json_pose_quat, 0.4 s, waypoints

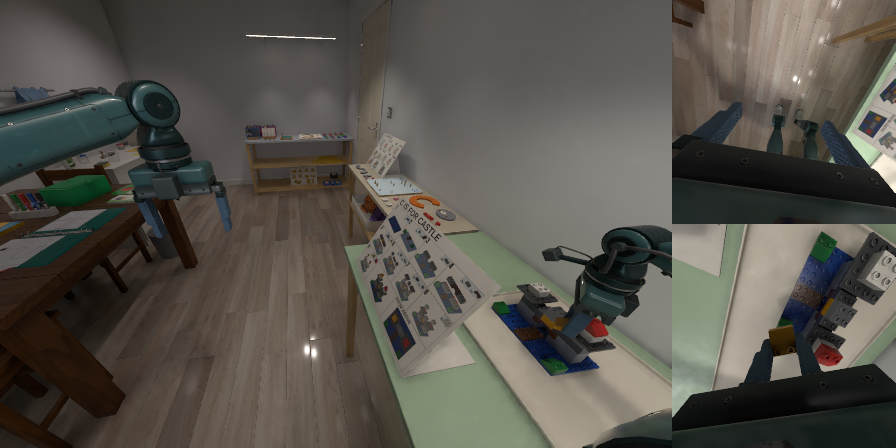R 322 -562 144, 0 0 -100, 57 -82 -1, 31. L 533 184 345, 0 0 -100, 0 -100 0, 110. Base. Camera 118 -17 570, 85 -16 -51, -19 -98 0
{"right": {"position": [0.322, -0.562, 0.144], "rotation": [0.003, -0.954, -0.299, 0.001], "gripper": 0.031}, "left": {"position": [0.533, 0.184, 0.345], "rotation": [0.000, -1.000, 0.000, 0.000], "gripper": 0.110}, "base": [0.000, 0.000, 0.000]}

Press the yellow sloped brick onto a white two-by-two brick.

{"right": {"position": [0.400, -0.612, 0.160], "rotation": [-0.003, -0.996, -0.087, -0.003], "gripper": 0.000}}
